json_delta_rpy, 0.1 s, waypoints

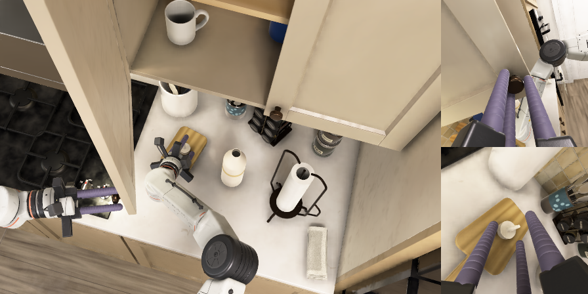R 836 -28 63, 81 -4 -59, 59 -3 81, 58. L 493 12 518, 38 -92 0, -89 -37 -25, 32. Camera 227 -258 1582, 39 7 -92, 27 -96 4

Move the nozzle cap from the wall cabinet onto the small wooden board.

{"right": {"position": {"x": -48.0, "y": -13.5, "z": 40.0}, "rotation": {"roll": -0.4, "pitch": 0.2, "yaw": -0.1}, "grip": 0.84}, "left": {"position": {"x": 26.0, "y": -55.1, "z": 0.0}, "rotation": {"roll": 0.0, "pitch": 0.1, "yaw": 10.0}, "grip": 0.00}}
